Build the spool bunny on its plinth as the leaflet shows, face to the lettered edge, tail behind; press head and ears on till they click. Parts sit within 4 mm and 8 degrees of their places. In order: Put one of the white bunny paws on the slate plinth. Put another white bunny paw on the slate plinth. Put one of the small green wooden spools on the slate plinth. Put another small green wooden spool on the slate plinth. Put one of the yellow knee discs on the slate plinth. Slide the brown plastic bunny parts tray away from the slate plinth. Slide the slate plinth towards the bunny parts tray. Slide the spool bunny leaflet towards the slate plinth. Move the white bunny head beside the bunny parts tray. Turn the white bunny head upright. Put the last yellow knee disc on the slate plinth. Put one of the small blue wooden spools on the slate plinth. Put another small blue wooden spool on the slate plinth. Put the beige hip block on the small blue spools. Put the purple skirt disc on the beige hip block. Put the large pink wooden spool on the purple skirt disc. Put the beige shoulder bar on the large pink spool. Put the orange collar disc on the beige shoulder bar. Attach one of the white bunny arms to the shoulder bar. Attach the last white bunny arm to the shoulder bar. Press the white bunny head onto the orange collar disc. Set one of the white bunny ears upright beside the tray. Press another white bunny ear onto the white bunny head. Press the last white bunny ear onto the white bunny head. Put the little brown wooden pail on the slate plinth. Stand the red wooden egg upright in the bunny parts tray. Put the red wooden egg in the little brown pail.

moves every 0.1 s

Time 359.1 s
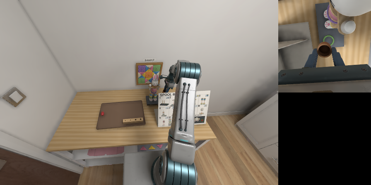C544 R561660418486599499494500600037e552560344

R500550499
R500538499
R500526500
R500514500
R500507500
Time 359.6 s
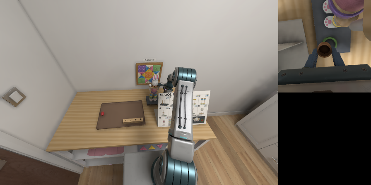C544 R561677418486599499494500600037e554569349

R500503500
R500501500e496501501
hold
hold
hold
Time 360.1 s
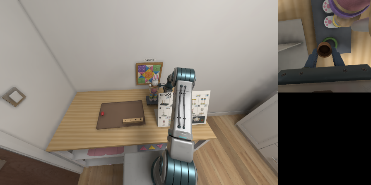C544 R561678418486599499494500600037e553569349

R500504507
R499510513
R499516512
R500517507
R500514502
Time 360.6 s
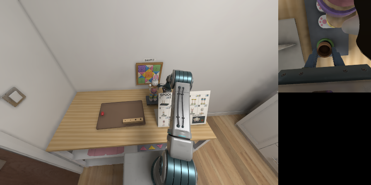C544 R561683422486599499494500600037e553576352

R500511500
R500509500
R500507500
R500505500
hold
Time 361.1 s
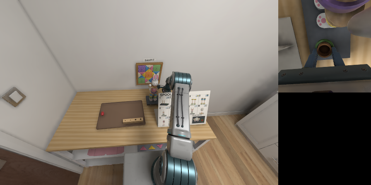C544 R561687422486599499494500600037e554578353

hold
R500501499500500500510
hold
hold
hold
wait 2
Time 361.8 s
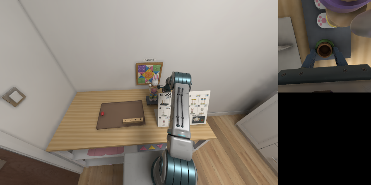C544 R561687422486599499494500600047e554578353

R500491500
R500481501
R500467501
R500458501
R501449500
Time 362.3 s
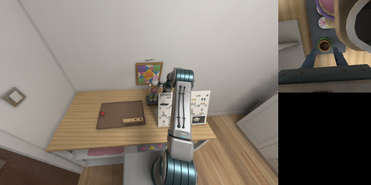C544 R561674422486599500495500600047e553571350

R501444500
R500441501
R500441501
R500441501e494478487
R500441500e494481488
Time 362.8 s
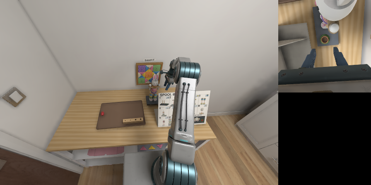C544 R561644422486599500495500600047e551558343

R499441501e495484489
R500442500
R499441500500499500500
R494443499500498500500
R482449496499494500500
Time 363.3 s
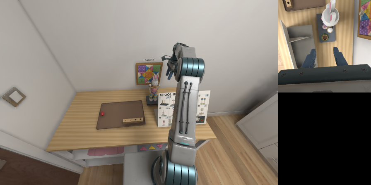C544 R560618422486599500493499600047e549551337

R469458492499490501492
R455476488500486501500
R448494485500484501500
R444509484499482500500
R445515485499482500500
